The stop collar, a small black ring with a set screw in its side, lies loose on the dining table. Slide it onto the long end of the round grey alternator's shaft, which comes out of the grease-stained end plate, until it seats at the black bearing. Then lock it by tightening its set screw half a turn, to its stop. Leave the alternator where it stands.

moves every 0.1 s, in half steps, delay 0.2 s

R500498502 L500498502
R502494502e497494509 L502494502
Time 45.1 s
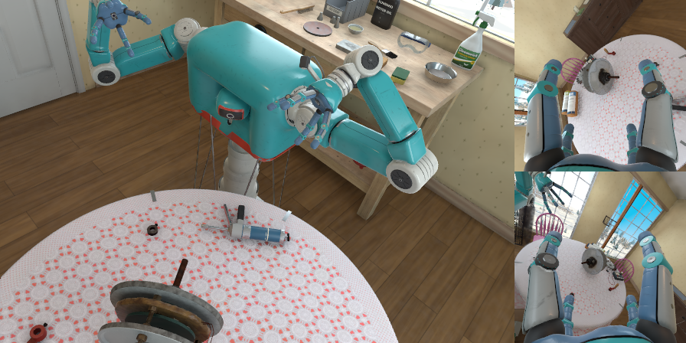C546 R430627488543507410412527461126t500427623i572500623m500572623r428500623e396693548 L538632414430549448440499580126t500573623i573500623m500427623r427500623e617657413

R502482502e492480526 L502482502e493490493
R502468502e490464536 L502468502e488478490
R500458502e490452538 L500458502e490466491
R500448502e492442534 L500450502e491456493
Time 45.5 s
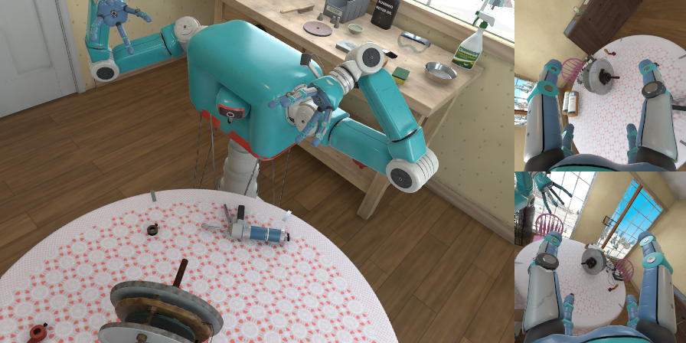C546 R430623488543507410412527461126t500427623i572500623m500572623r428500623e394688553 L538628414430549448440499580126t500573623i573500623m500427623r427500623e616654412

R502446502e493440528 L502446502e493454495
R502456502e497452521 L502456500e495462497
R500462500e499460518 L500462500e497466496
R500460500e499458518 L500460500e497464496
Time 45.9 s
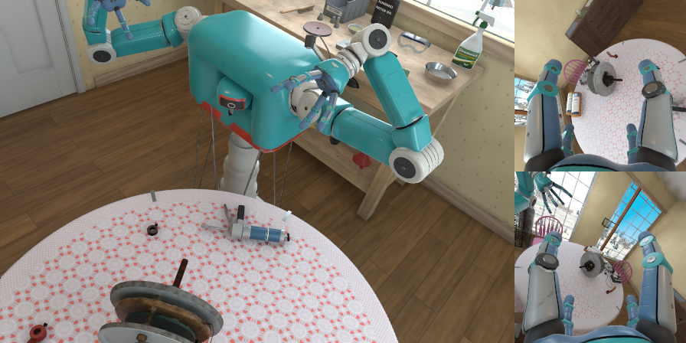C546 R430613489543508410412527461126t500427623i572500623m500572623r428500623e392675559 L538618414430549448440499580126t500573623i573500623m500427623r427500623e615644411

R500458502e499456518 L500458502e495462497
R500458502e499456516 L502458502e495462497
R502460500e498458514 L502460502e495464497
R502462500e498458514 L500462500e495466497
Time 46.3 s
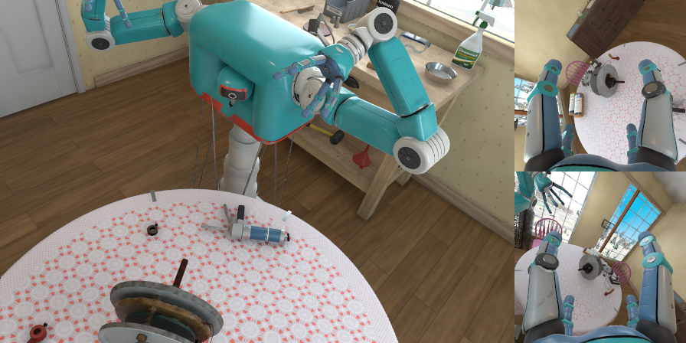C546 R430604489543507410412527461126t500427623i572500623m500572623r428500623e392665563 L538609414430549448440499580126t500573623i573500623m500427623r427500623e614635410

R500464502e500462514 L500464500e495468497
R500462502e501460516 L500462500e495466495
R500460500e499454520 L500460500e493466493
R500466500e500458522 L500466502e490470491
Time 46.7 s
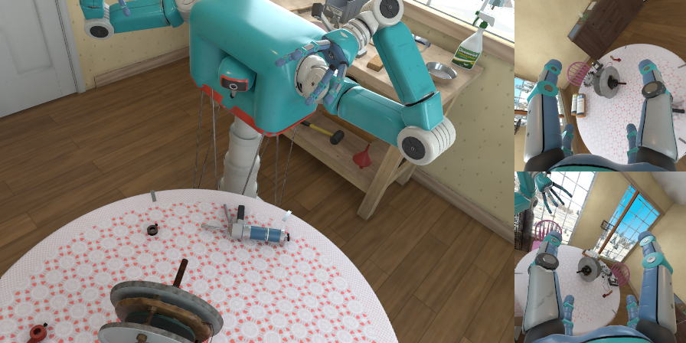C546 R430596488543507410412527461126t500427623i572500623m500572623r428500623e392656566 L538601414430549448440499580126t500573623i573500623m500427623r427500623e613628409

R500478500e500470522 L500478502e490482491
Re499486518 Le492496491
hold
hold
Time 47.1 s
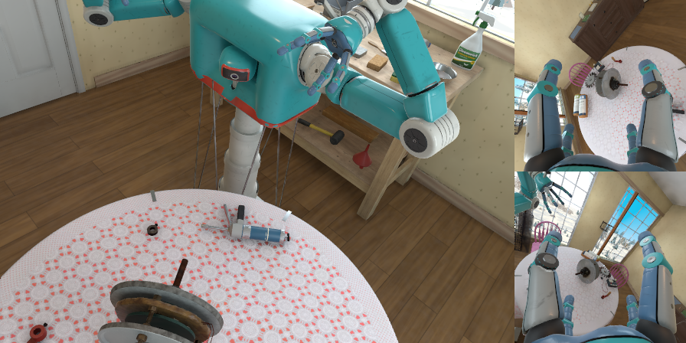C546 R430592488543508410412527461126t500427623i572500623m500572623r428500623e392649570 L538597414430549448440499580126t500573623i573500623m500427623r427500623e611623408

hold
L496500501508506499500t500498500i498500500m500502500r502500500
L492504501518510497500t500490500i490500500m500510500r510500500
L490506500522514498500t500488500i488500500m500512500r512500500
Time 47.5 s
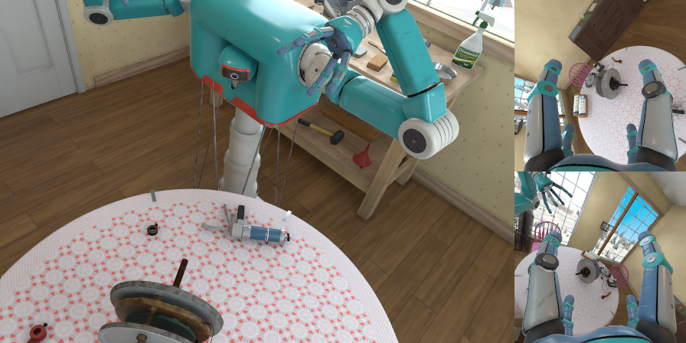C546 R430592488543507410412527461126t500427623i572500623m500572623r428500623e392649570 L537597414429551451442497581126t500572623i572500623m500428623r428500623e611624407

L488506502524516498500t500490500i489500500m500511500r511500500
L486508502528518497500t500493500i489500500m500511500r511500500
L484510503532520497500t500494500i489500500m500511500r511500500
L482512501532520497500t500495500i489500500m500511500r511500500
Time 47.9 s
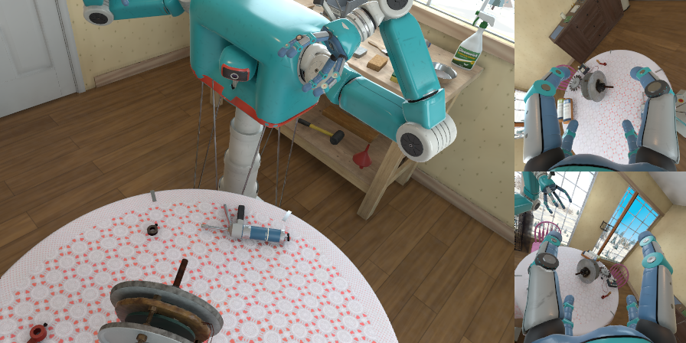C546 R430592488543508410412527461126t500427623i572500623m500572623r428500623e392649570 L535599414426560470451483586103t500559624i558500624m500442624r442500624e610626407

L482514501532520499500t500494500i489500500m500511500r511500500
L482514501532520499500t500493500i489500500m500511500r511500500
L482514501532518497500t500492500i488500500m500512500r512500500
L482516503532518497500t500492500i489500500m500511500r511500500
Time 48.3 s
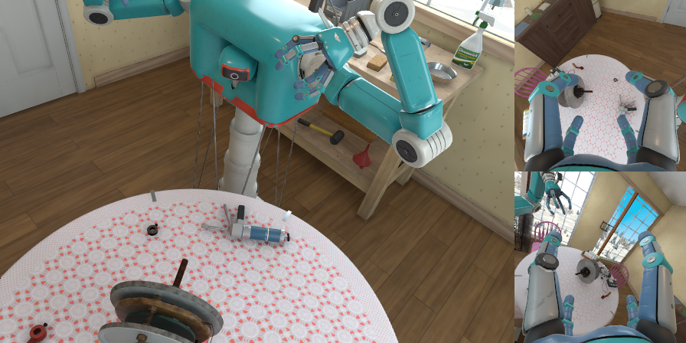C546 R430592488543508410412527461126t500427623i572500623m500572623r428500623e392649570 L530603415424565497464462585083t500551624i545500624m500455624r455500624e608629405

L482518503534516498500t500492500i495500500m500505500r505500500
L480520501534516496500t500491500i496500500m500504500r504500500
L478522502534514496500t500497499i493500498m500507498r507500498
L478522504534514496500t500486496i476500492m500524492r524500492
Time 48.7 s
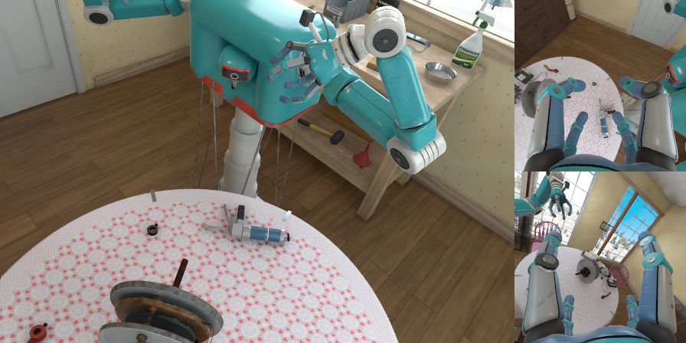C546 R430592488543508410412527461126t500427623i572500623m500572623r428500623e392649570 L526608416427565524474442577063t500541624i536500624m500464624r464500624e605633404

L478524504535512494500t500495500i499500500m500501500r501500500
L476526504535510494500t500498500i504500501m500496501r496500501
L476528502536508496500t500502501i511500503m500489503r489500503
L476530504536506496500
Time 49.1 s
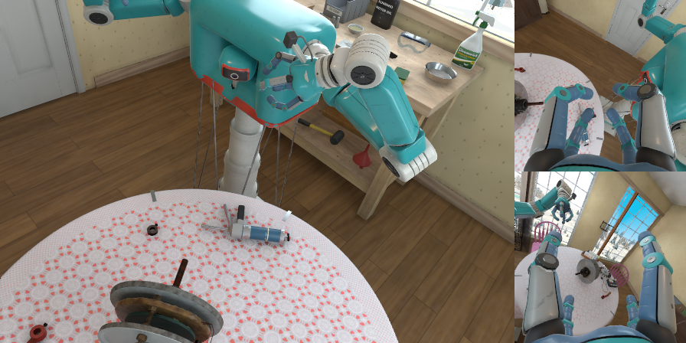C546 R430592488543508410412527461126t500427623i572500623m500572623r428500623e392649570 L521613417433558547478424561047t500533622i528500622m500472622r472500622e602638402

L474534504538504496500
L474534504538502496500
L475534506536500496500
L475536506536498496500
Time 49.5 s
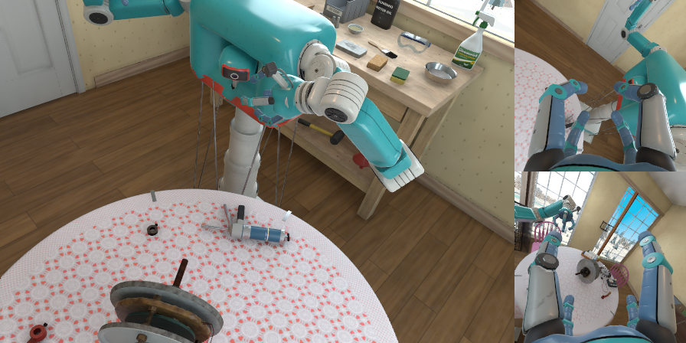C546 R430592488543508410412527461126t500427623i572500623m500572623r428500623e392649570 L515621418437544564477411538054t500534623i533500623m500467623r467500623e598647402

L475538506538498496500i501500500
L477538506538496498500m500499500
L477540506536492498500
L475540508536490496500
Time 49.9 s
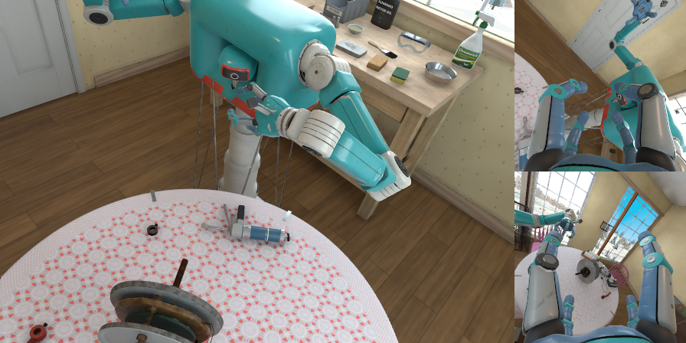C546 R429592488543508410412527461126t500427623i572500623m500572623r428500623e392649570 L509629419436526573474404511054t500534623i533500623m500467623r467500623e596658404

L475540508536490496500
L477542506534488496500
L477542506534486494500
L475544508533484492500
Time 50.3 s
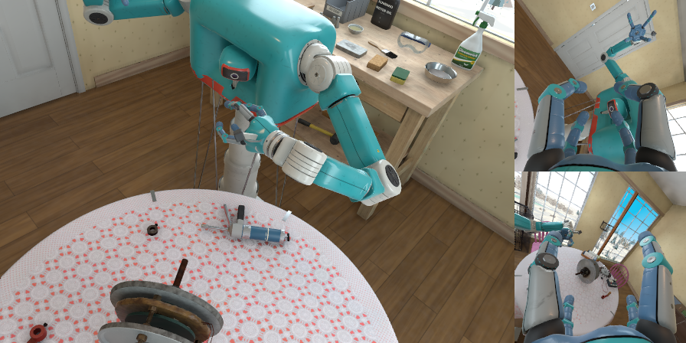C546 R429592488543508410412527461126t500427623i572500623m500572623r428500623e392649570 L503638420431508572471406483054t500534623i534500623m500466623r467500623e597669410

L477542508529484493500
L487526506518490497500
hold
hold
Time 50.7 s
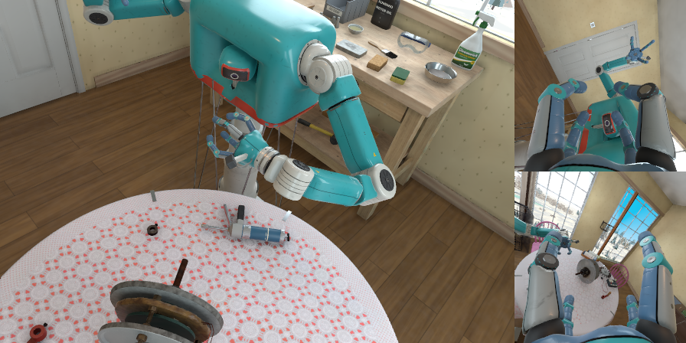C546 R430592488543508410412527461126t500427623i572500623m500572623r428500623e392649570 L498647422424496565471413461054t500534623i534500623m500466623r467500623e599676416

hold
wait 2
L502494502
hold
hold
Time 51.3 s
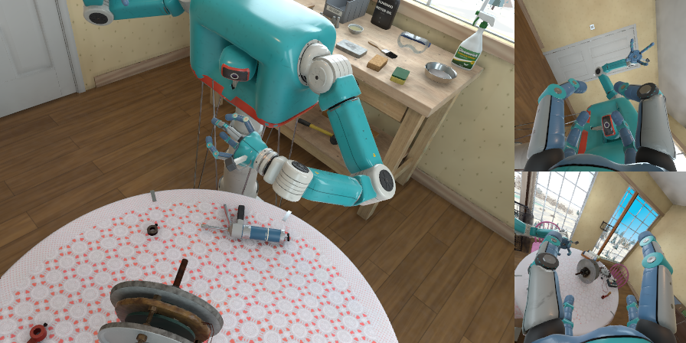C546 R430592488543507410412527461126t500427623i572500623m500572623r428500623e392649570 L498647422424496565471413461054t500534623i534500623m500466623r467500623e599676416

hold
L489520504513492494500
L477542508527484489500
L475550508531480489500
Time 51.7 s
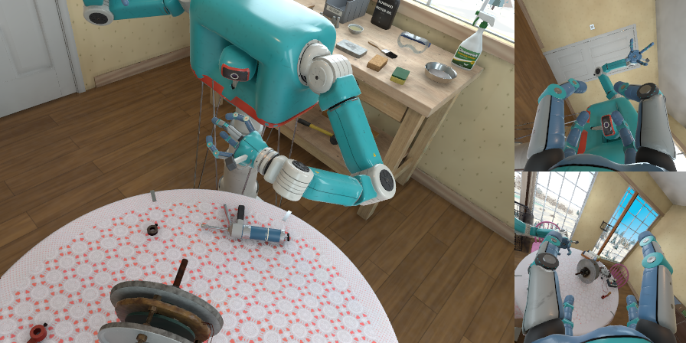C546 R429592488543508410412527461126t500427623i572500623m500572623r428500623e392649570 L497648422423495563470415457054t500534623i534500623m500466623r467500623e600677417

L475550508528478487500
L475550508528478487500
L475550508528478485500
L475552508526478485500
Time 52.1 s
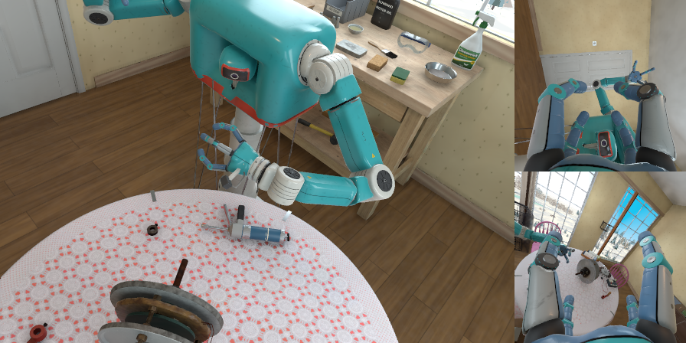C546 R430592488543508410412527461126t500427623i572500623m500572623r428500623e392649570 L491660423413490548471430434055t500534623i534500623m500466623r467500623e603683424

L475552510526478485500
L477552508526476483500
L477550508524476484500
L477550508523476482500
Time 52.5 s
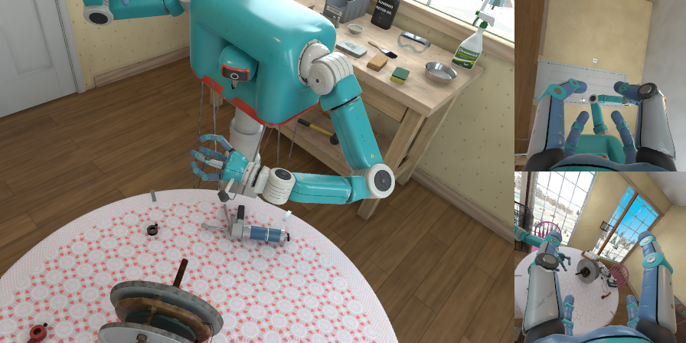C546 R430592488543508410412527461126t500427623i572500623m500572623r428500623e392649570 L485672424405493531477448418055t500534623i534500623m500466623r467500623e605684427

L475550508523476482500
L475550508523476482500
L477550506523476482500
L478550504523476480500
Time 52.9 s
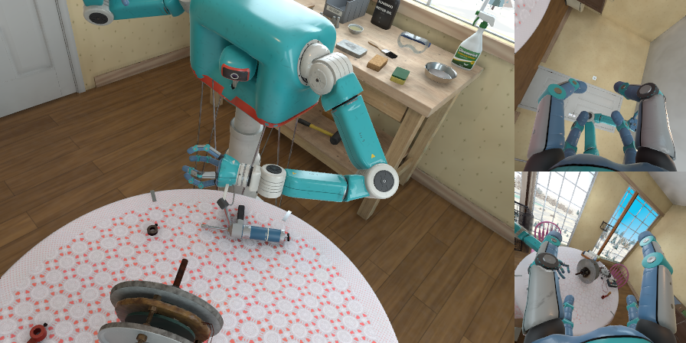C546 R430592488543507410412527461126t500427623i572500623m500572623r428500623e392649570 L480684426401501513488467407055t500534623i534500623m500466623r467500623e605678421

L480552503521478478500
L480554503518478475500
L480554503518478473500
L480552503518478473500
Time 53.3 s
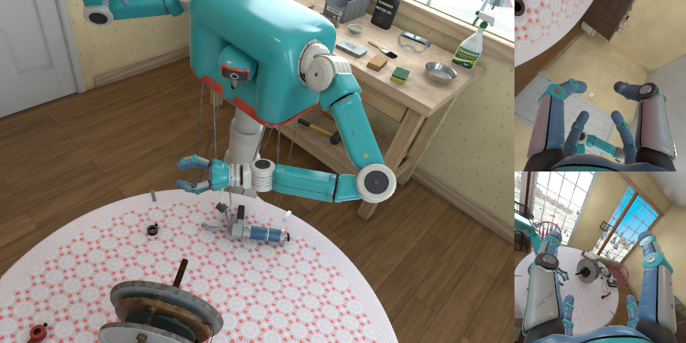C546 R430592488543508410412527461126t500427623i572500623m500572623r428500623e392649570 L475696426401516497501483401055t500534623i534500623m500466623r467500623e594668408

L480552503515480471500
L480548503515482469500
L481546505515482469500
L482544503513482467500
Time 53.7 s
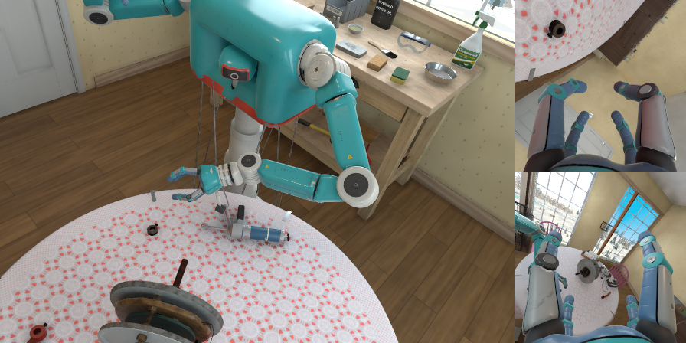C546 R430592488543508410412527461126t500427623i572500623m500572623r428500623e392649570 L470708426409537485514494401055t500534623i534500623m500466623r467500623e582668404

L484542501511484468500
L486540500513486467500
L486536500513486467500
L487530498510484466500
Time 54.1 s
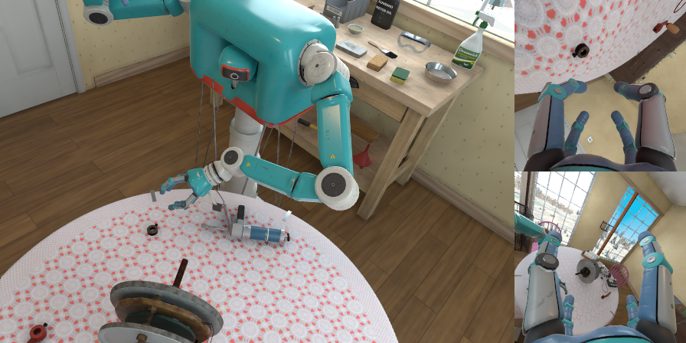C546 R429592488543508410412527461126t500427623i572500623m500572623r428500623e392649570 L467718426423560479525499403055t500534623i534500623m500466623r467500623e568667402

L489528498510484466500
L491524495513486467500
L493520495513488469500
L495514497510490476500
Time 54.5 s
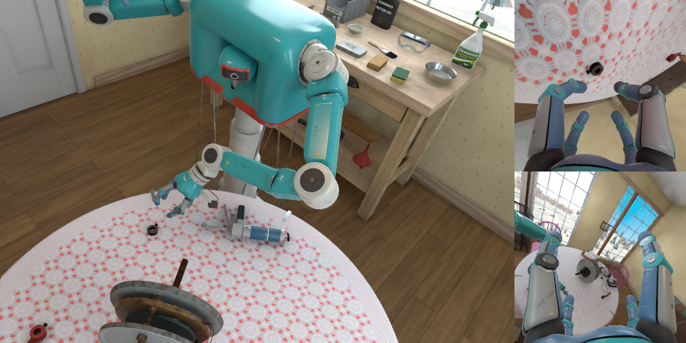C546 R429592488543508410412527461126t500427623i572500623m500572623r428500623e392649570 L465726425442579477536500407055t500534623i534500623m500466623r467500623e555665401

L498508498508492485500
L500500498503496491500
hold
L500498502500500500500
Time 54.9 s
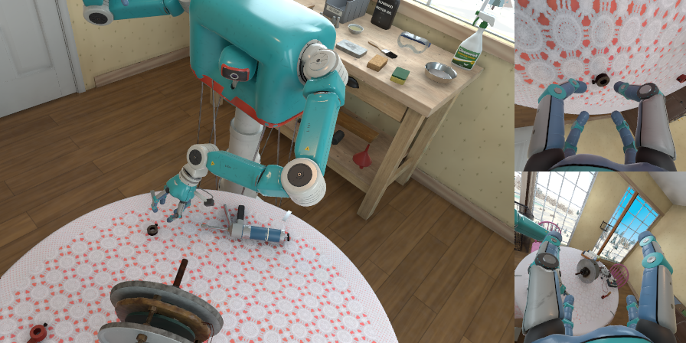C546 R429592488543508410412527461126t500427623i572500623m500572623r428500623e392649570 L464728424455587479542500409055t500534623i534500623m500466623r467500623e549664401

hold
hold
L502496500
L498498498501500496500t500496500i495500500m500505500r504500500
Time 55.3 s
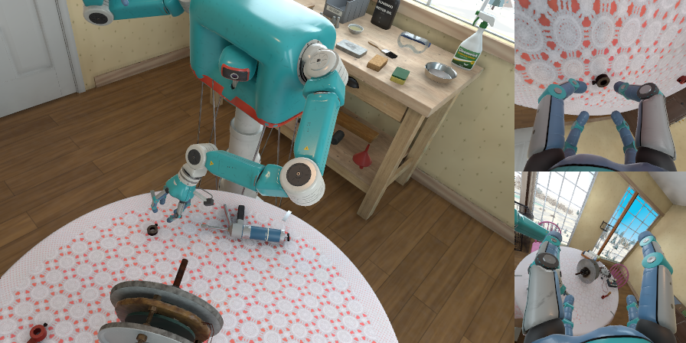C546 R429592488543508410412527461126t500427623i572500623m500572623r428500623e392649570 L464729425455587479542500409055t500534623i534500623m500466623r467500623e549664402

L491504495506500489500
L485510492509502480500i496500500m500504500
L480516489512502474500t500497500i495500499m500505499r505500499
L476518488513502469500t500489497i483500494m500517494r517500494
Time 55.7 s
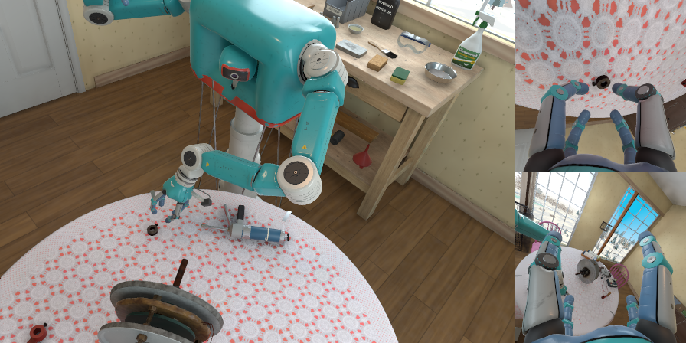C546 R430592488543507410412527461126t500427623i572500623m500572623r428500623e392649570 L462730423462591483541500409047t500531623i530500623m500470623r470500623e545662402

L475520486515502467500t500498500i496500499m500504499r504500499
L475520486515502467500t500502501i505500502m500495502r495500502
L475524486513502469500
L478526490512502474500
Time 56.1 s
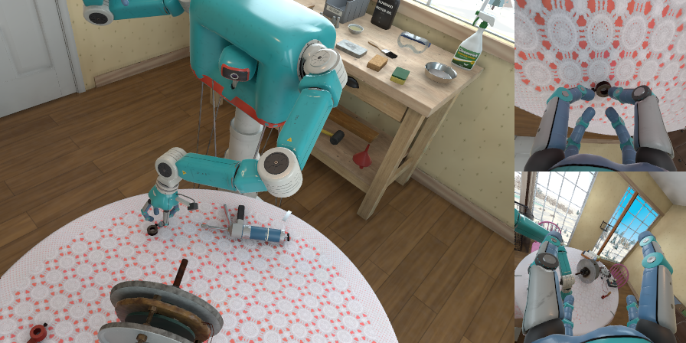C546 R429592488543508410412527461126t500427623i572500623m500572623r428500623e392649570 L457735420485599493540500408036t500526622i523500621m500477621r477500621e532660406

L485526494509500482500
L493526497504500489500i501500500m500499500r499500500
L500526498
L502520500
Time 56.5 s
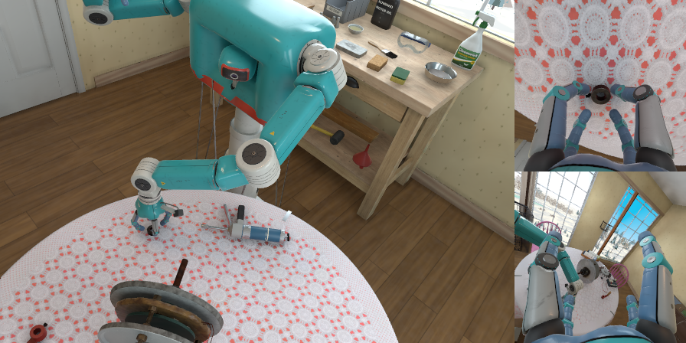C546 R429592488543508410412527461126t500427623i572500623m500572623r428500623e392649570 L454742419500600501539501408044t500529623i529500623m500471623r471500623e522663414

hold
hold
hold
hold
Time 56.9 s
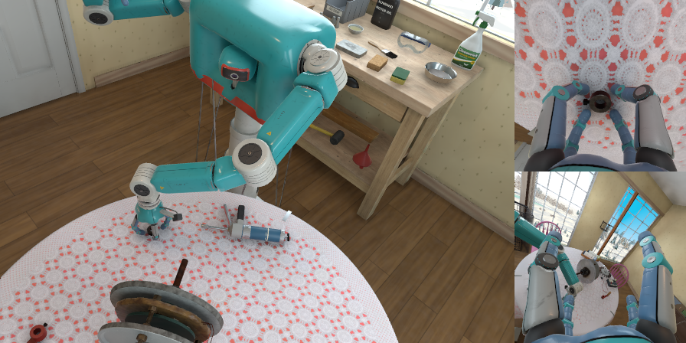C546 R429592488543508410412527461126t500427623i572500623m500572623r428500623e392649570 L454745419501600500539500408045t500529623i529500623m500471623r471500623e521664415

Lt500496500i495500500m500505500r505500500
L500498502t500488500i488500500m500512500r512500500
Lt500490500i490500500m500510500r510500500
Lt500495498i492500497m500508497r508500497
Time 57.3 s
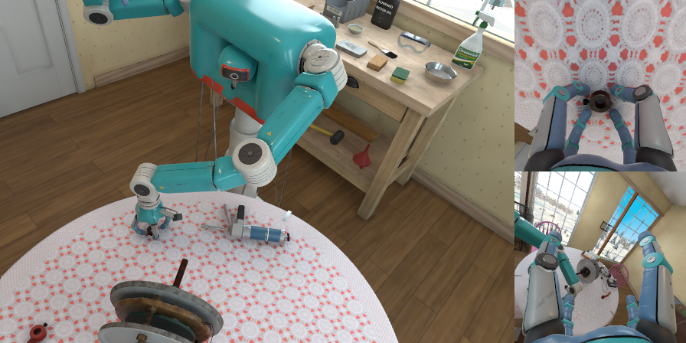C546 R429592488543508410412527461126t500427623i572500623m500572623r428500623e392649570 L454745419501600500539500408036t500524623i525500624m500475624r475500624e521664415

Lt500491495i485500492m500516492r515500492
Lt500485492i477500487m500524487r523500487
L500498500t500484492r523500488
hold
